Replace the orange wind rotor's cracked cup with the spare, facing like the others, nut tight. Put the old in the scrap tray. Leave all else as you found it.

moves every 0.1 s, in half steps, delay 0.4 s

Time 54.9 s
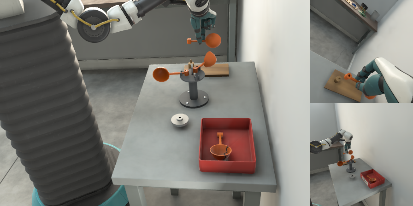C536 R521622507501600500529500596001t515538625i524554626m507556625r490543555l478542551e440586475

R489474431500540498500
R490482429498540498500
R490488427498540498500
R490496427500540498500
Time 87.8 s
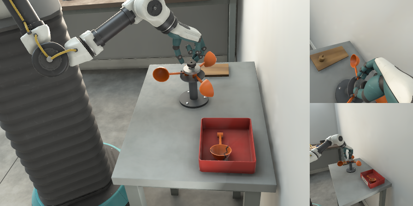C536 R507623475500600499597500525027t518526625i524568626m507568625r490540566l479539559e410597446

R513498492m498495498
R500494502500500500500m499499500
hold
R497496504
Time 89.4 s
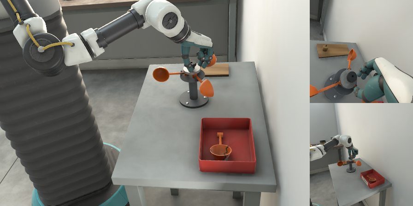C536 R515624464500600501584500554027t516525624i523566625m506568625r490540566l479539559e418586434

R430496480500482500500t515515500
R462498461500482500500t504506500
R500498464502480500500t498500500
R525498470502480500500t496498500
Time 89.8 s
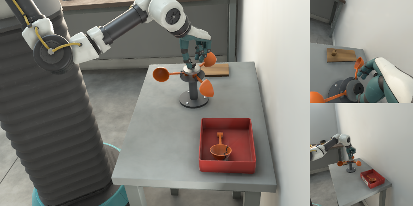C536 R511624473500600500575500566039t506514624i524568625m506568625r490540566l479539559e418589438

R534498467498482500500
R538500466496482499500m498493498
R538502466498482502500m498487497
R536502469498484502500i498495500m499486496
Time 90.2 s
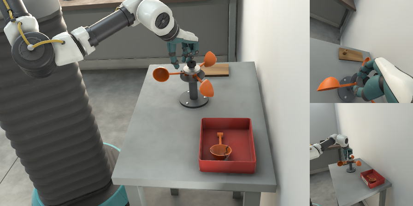C536 R503623469500600501565499576027t518527625i524568625m507570626r490540566l479539559e414581425

R534502481498484500500i497489499m499492497
R528500525498482500500i497487499m500500501
R519496566498480500500i498490499m500503502
R490494569498480500500i500499500
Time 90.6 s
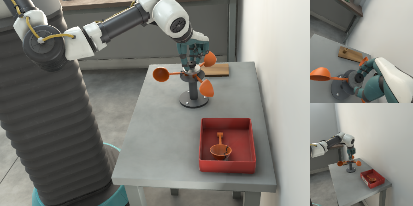C536 R511623465500600501553499585034t515526625i527577626m506572626r490540566l479539559e421579428

R462494544498480500500i501503500m500502500
R443496523500480500500
R435498511502480502500t509503500
R437496479502482502500t516509500
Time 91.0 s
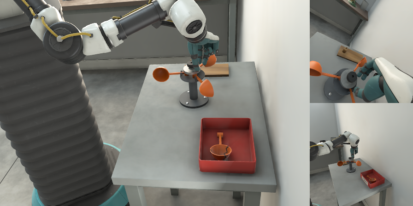C536 R517624468500600501542499591025t515526625i523565625m506566625r490540566l479539559e430582439

R452496449502482500500t515514499
R489496447500482500500t504505499
R522500467500482500500t499500500
R540498489500482500500t497498501
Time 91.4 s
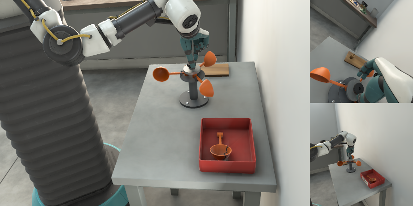C536 R509624473500600499528501596038t505515624i524568625m506568625r490540566l479539559e426583437

R548498492498482500500t497498501
R552500493498482500500m498492498
R550502492498482500500t499500500m497485497
R546500493496484499500m499486497
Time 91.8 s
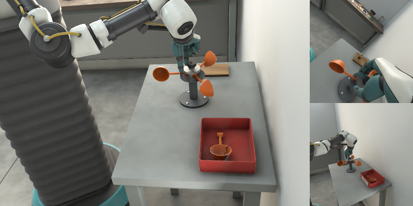C536 R504624465500600500514500599027t518527624i524568625m507570626r490540566l479539559e426579431

R536500504496484499500i497488499
R510496538498482500500i497485498m500501500
R481494566498480500500m500504501
R460494536498480500500i500500499
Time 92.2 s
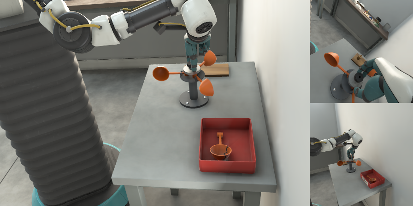C536 R513624465500600501500499600035t515525625i526579626m506571626r490540566l479539559e438577443

R454496486498482500500i501503501
R468496472500488500500
R484498485i500502501
hold
